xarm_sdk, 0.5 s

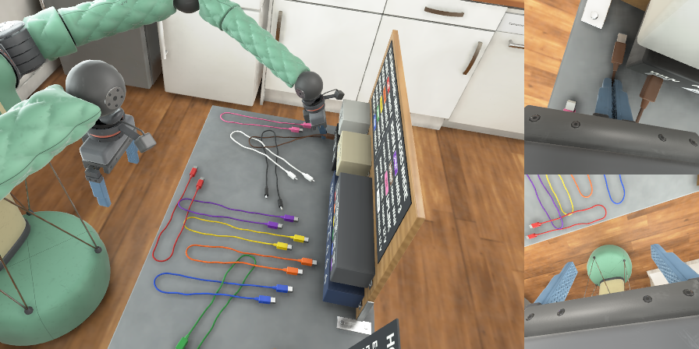R 619 -167 309, 0 0 -100, 0 -100 0, 110. L 1007 455 16, 40 8 -91, 20 -98 0, 3. Camera 968 -635 902, -10 68 -72, 97 23 8
right.set_servo_cartesian([619.2, -167.5, 308.5, 179.9, 0.1, 0.0])
right.set_gripper_position(850)
left.set_servo_cartesian([1007.4, 454.9, 16.5, -179.7, -24.1, 11.2])
left.set_gripper_position(23)

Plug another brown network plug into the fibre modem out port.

right.set_servo_cartesian([618.9, -167.4, 308.8, 179.9, 0.1, 0.0])
left.set_servo_cartesian([969.4, 449.3, 19.2, -179.7, -24.1, 11.2])
left.set_gripper_position(0)
